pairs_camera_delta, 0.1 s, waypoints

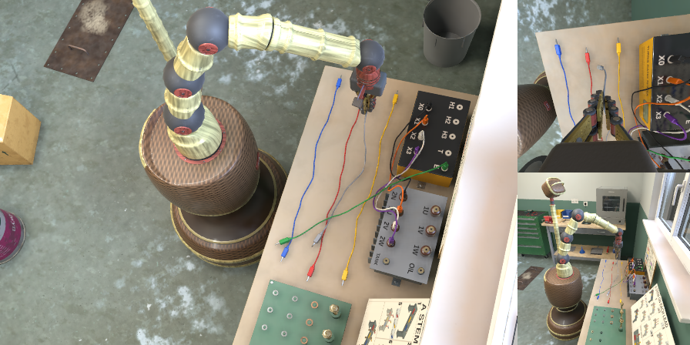R 326 -198 1804, 16 36 92, 92 29 -28, 3. Camera 1788, -17 -36 -92

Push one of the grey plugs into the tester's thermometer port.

position x=-3 y=+52 z=+32 rotation rx=+0.3 ry=+0.5 rz=+0.4 grip=-3
